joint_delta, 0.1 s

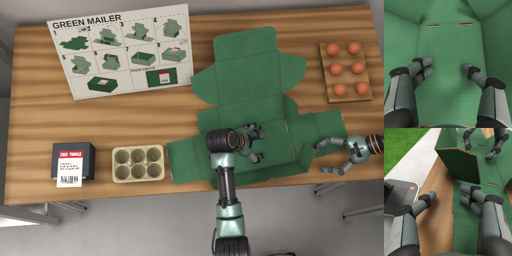R joints 22 22 84 78 -101 0, 519 -192 35, 0 82 -57, 98 12 17, 45, tips 0 -32 145, 12 30 146, -12 30 147. L joints 40 -12 65 28 -97 8, 615 -7 23, 5 -61 -79, -99 5 -9, 56, tips 0 37 146, 12 -36 147, -12 -36 147. Torso joints 620. Base. Camera 330 277 1322, 28 -6 -96, -20 -98 0

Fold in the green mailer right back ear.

R559451406440499461501t500500500i500500500m500500500 L486496500489519489503t500504501i500500500m500500500 B500500500
